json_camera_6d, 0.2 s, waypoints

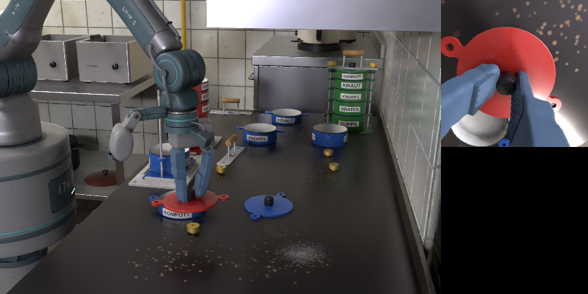R -71 95 1028, 2 96 29, -93 13 -35, 19. Base. Camera 505, 0 -95 -32
{"arm": {"position": [-0.071, 0.095, 1.028], "rotation": [0.376, 0.260, -0.890, -0.926, 0.130, -0.354], "gripper": 0.019}, "base": [0.000, 0.000, 0.000]}

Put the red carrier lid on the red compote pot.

{"arm": {"position": [-0.071, 0.025, 1.111], "rotation": [0.556, 0.213, -0.803, -0.830, 0.189, -0.525], "gripper": 0.000}, "base": [0.000, 0.000, 0.000]}
